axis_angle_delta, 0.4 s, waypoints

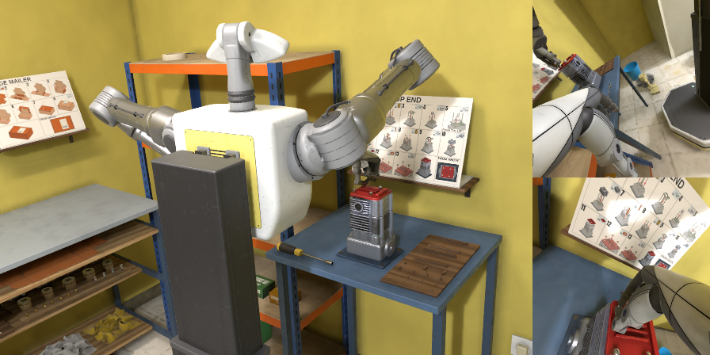R 615 -11 240, -1 1 -100, 94 -35 -1, 0, tips 18 42 123, 19 61 124, 7 48 74, -11 44 66. L 311 360 116, 0 0 -100, -30 95 0, 74, tips 9 10 133, 16 -112 134, 6 -47 81, -11 -43 72. Base. Camera -827 -788 817, 73 61 -31, 62 -78 -8

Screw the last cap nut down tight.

right position: 0.0 0.1 -0.2; rotation: -0.01 0.00 -1.00 41.1; gripper: 0.0; thumb: 0.1 1.4 -0.6; index: 0.2 -1.4 -0.7; middle: 0.0 0.0 -0.2; ring: 0.0 0.1 -0.1
left position: 0.0 0.0 0.0; gripper: 7.4; thumb: 0.0 0.0 0.0; index: 0.0 0.0 0.0; middle: 0.0 0.0 0.0; ring: 0.0 0.0 0.0
base: 0.0 0.0 0.0
